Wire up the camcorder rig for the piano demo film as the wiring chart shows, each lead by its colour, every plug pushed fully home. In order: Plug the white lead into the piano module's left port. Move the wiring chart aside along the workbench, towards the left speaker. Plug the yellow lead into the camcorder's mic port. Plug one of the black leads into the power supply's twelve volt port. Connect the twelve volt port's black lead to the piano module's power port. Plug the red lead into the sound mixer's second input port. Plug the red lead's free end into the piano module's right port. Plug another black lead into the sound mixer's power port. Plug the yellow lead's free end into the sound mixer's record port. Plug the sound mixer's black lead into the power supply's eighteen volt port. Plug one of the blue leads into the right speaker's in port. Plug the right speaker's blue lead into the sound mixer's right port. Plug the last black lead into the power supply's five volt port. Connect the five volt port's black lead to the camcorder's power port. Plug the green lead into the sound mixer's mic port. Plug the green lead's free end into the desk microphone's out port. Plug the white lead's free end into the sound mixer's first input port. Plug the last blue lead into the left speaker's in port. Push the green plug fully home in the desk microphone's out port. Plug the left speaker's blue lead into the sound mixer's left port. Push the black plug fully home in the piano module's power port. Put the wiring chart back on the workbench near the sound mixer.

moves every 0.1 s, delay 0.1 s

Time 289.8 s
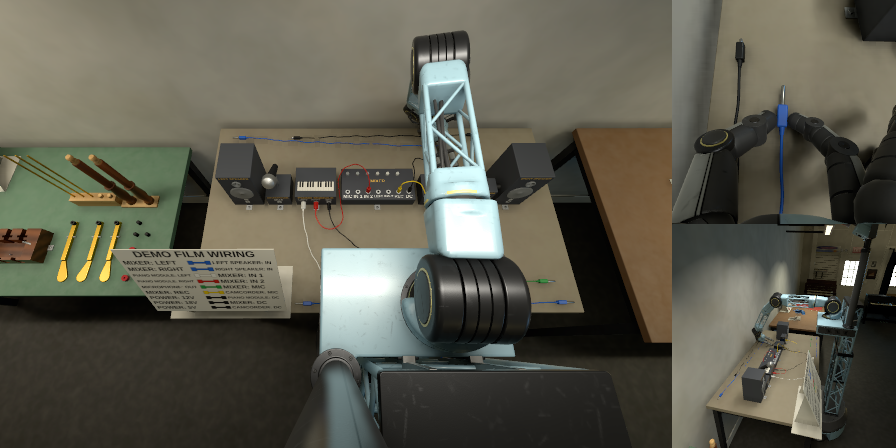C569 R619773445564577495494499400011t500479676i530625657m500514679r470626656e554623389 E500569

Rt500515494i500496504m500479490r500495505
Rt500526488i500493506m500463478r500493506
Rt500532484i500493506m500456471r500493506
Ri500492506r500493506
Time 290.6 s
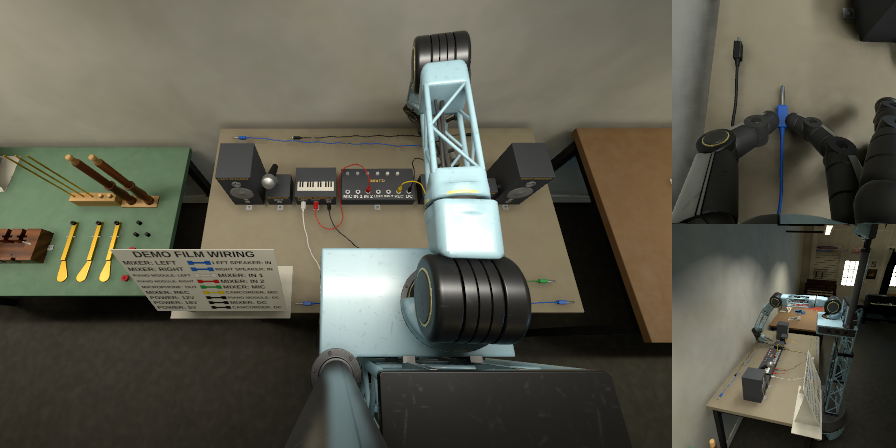C569 R618773444564577494494497400006t500482675i530611668m500512678r470620661e555623388 E500569

R497481496501499500500r500492506
R494474494501499501500t500528487i500493504m500460475r500492505
R490469491500497503500t500522490i500493504m500466481r500492505
R486467487499494506500t500517493i500493503m500474487r500492505
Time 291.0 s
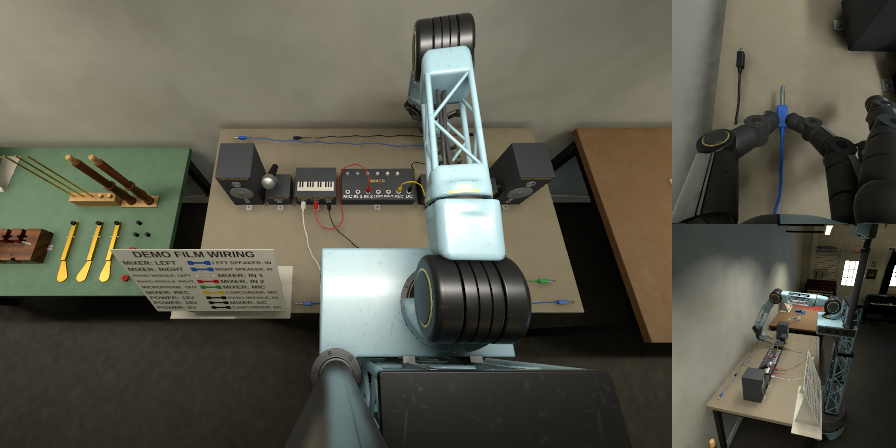C569 R616762441563578496496498400006t500482675i530601674m500512678r470608669e553609388 E500569

R483466484499491509500t500519492i500496502m500472485r500492505e500445492
R481466482498489511500t500522490m500467482r500492505e504442488
R480468479499487512500t500525488i500498501m500463478r500491504e507443485
R479470476499486512500t500528486i500499500m500460475r500494503
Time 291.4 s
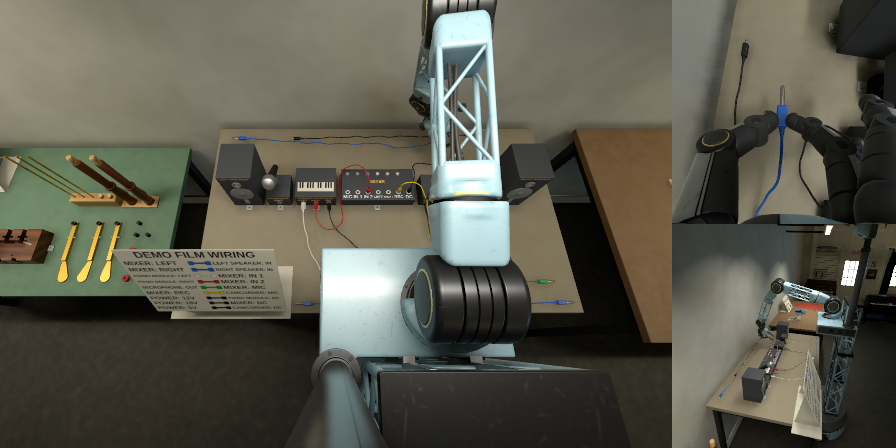C569 R608749434550586505513498401007t500482676i530597676m500512678r470598675e552586383 E500569

R480472473500485512500t500530484m500456471r500496502
R481474471500485511500i500499500
R484479470500487509500
R487483472501489508500t500530485
